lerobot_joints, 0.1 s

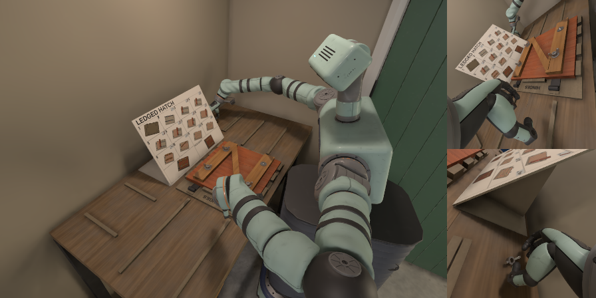R joints 77 66 -72 50 143 -61 -41, 660 -397 30, 0 0 -100, 72 69 0, 17, tips 14 19 91, 14 60 91, 5 36 62. L joints 31 107 -22 137 109 -43 10, 394 252 122, 0 0 -100, -64 77 0, 27, tips 13 -12 91, 13 -67 91, 6 -37 62. Torso joints 165. Base. Camera 250 709 713, 23 -76 -60, -95 -30 1
{"right_j1.pos": 76.7, "right_j2.pos": 65.6, "right_j3.pos": -72.4, "right_j4.pos": 50.1, "right_j5.pos": 143.4, "right_j6.pos": -61.3, "right_j7.pos": -40.8, "right_grip.pos": 21, "right_thumb_x.pos": 13.8, "right_thumb_y.pos": 19.1, "right_thumb_z.pos": 90.8, "right_index_x.pos": 14.2, "right_index_y.pos": 60.0, "right_index_z.pos": 91.0, "right_middle_x.pos": 5.1, "right_middle_y.pos": 36.4, "right_middle_z.pos": 62.4, "left_j1.pos": 30.8, "left_j2.pos": 107.2, "left_j3.pos": -22.3, "left_j4.pos": 137.4, "left_j5.pos": 109.5, "left_j6.pos": -43.2, "left_j7.pos": 10.1, "left_grip.pos": 34, "left_thumb_x.pos": 13.0, "left_thumb_y.pos": -12.1, "left_thumb_z.pos": 90.8, "left_index_x.pos": 13.0, "left_index_y.pos": -66.9, "left_index_z.pos": 91.4, "left_middle_x.pos": 5.6, "left_middle_y.pos": -36.7, "left_middle_z.pos": 62.4, "t1.pos": 164.6, "forward.pos": 0.0, "left.pos": 0.0, "turn_left.pos": 0.0}

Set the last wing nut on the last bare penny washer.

{"right_j1.pos": 75.5, "right_j2.pos": 60.9, "right_j3.pos": -67.4, "right_j4.pos": 41.7, "right_j5.pos": 145.3, "right_j6.pos": -69.6, "right_j7.pos": -47.3, "right_grip.pos": 21, "right_thumb_x.pos": 13.6, "right_thumb_y.pos": 19.0, "right_thumb_z.pos": 90.8, "right_index_x.pos": 14.2, "right_index_y.pos": 60.0, "right_index_z.pos": 91.0, "right_middle_x.pos": 5.0, "right_middle_y.pos": 36.4, "right_middle_z.pos": 61.7, "left_j1.pos": 30.8, "left_j2.pos": 107.2, "left_j3.pos": -22.3, "left_j4.pos": 137.4, "left_j5.pos": 109.5, "left_j6.pos": -43.2, "left_j7.pos": 10.0, "left_grip.pos": 33, "left_thumb_x.pos": 13.8, "left_thumb_y.pos": -12.2, "left_thumb_z.pos": 91.0, "left_index_x.pos": 13.4, "left_index_y.pos": -67.4, "left_index_z.pos": 91.1, "left_middle_x.pos": 5.6, "left_middle_y.pos": -36.7, "left_middle_z.pos": 62.5, "t1.pos": 164.2, "forward.pos": -0.1, "left.pos": -0.1, "turn_left.pos": 0.0}
